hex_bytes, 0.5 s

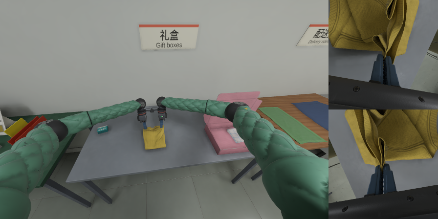R -25 690 635, -3 93 -36, -13 35 93, 4. L -156 690 616, 14 93 -33, 13 -35 -93, 3. Base. Camera 819, 0 63 78, 100 0 0

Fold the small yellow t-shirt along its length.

7E4AD791098880181EF4E7E853591F64A8117E3F63800800800
